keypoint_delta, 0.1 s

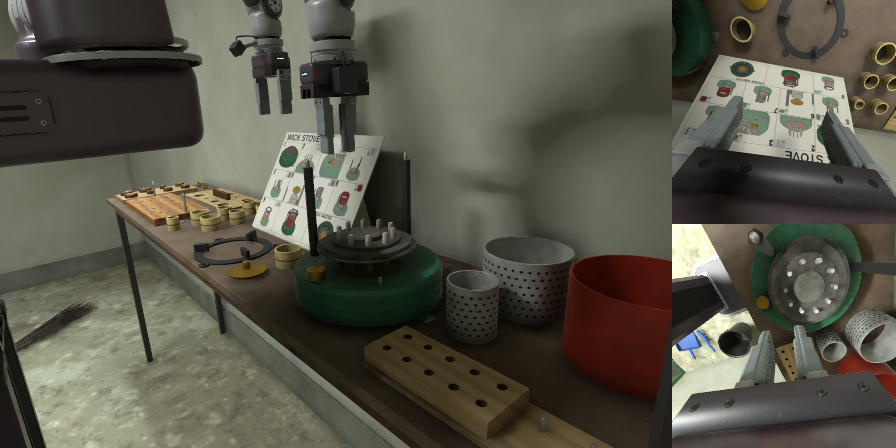R -1 70 682, 0 100 1, 89 0 46, 26. L -147 14 1044, 1 100 0, -60 0 80, 94. Base. Camera 352, -2 28 96, 100 6 0

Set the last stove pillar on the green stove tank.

R532508452502500494498500501 L500500500499500500499500501 B500500500
